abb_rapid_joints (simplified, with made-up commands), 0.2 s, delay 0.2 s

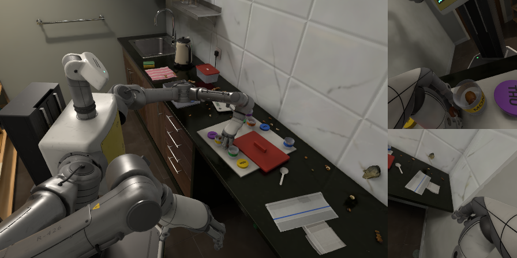R joints 76 122 -49 124 -73 70 -150, 402 -380 316, 0 0 -100, 100 0 0, 104, tips 9 -10 133, 25 112 135, 6 113 135, -11 113 131. L joints 52 54 -37 92 110 -100 -78, 592 268 26, 0 0 -100, 57 82 0, 18, tips 15 -31 135, 26 -59 136, 7 -71 135, -11 -44 66. Torso joints 600. Base. Camera 389 -676 855, 3 79 -61, 100 0 4
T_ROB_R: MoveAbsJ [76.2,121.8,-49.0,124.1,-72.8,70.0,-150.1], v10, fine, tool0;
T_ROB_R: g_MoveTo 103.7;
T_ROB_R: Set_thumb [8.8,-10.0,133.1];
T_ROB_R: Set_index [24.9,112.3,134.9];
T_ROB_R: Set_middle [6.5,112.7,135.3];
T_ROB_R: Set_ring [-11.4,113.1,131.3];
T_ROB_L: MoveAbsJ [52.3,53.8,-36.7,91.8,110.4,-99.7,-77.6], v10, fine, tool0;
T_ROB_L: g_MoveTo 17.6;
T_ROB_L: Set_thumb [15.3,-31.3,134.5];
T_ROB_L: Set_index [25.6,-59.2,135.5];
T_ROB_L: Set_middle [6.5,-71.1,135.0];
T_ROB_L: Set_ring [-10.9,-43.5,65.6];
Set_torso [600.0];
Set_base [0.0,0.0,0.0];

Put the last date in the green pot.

T_ROB_R: MoveAbsJ [76.2,121.9,-49.1,124.1,-72.7,69.9,-150.1], v10, fine, tool0;
T_ROB_R: Set_index [24.9,112.2,134.9];
T_ROB_L: MoveAbsJ [53.3,55.2,-35.3,93.4,112.0,-99.3,-73.2], v150, fine, tool0;
T_ROB_L: g_MoveTo 3.0;
T_ROB_L: Set_thumb [16.1,-37.7,132.9];
T_ROB_L: Set_index [24.9,-56.4,134.6];
T_ROB_L: Set_middle [6.5,-67.6,134.0];
T_ROB_L: Set_ring [-10.9,-44.5,64.4];
